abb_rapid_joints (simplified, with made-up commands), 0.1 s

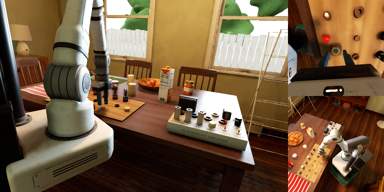R joints -45 23 136 -1 22 111, 316 251 56, 0 -1 -100, 91 40 -1, 46. Torso joints 437. Base. Camera -117 -536 400, 65 69 -32, 74 -67 6
MoveAbsJ [-44.7,22.9,135.8,-0.6,21.7,111.4], v10, fine, tool0;
g_MoveTo 45.6;
Set_torso [436.5];
Set_base [0.0,0.0,0.0];

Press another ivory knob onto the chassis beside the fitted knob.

MoveAbsJ [-44.6,23.4,136.1,-0.4,20.7,110.7], v30, fine, tool0;
Set_base [0.2,0.0,0.0];
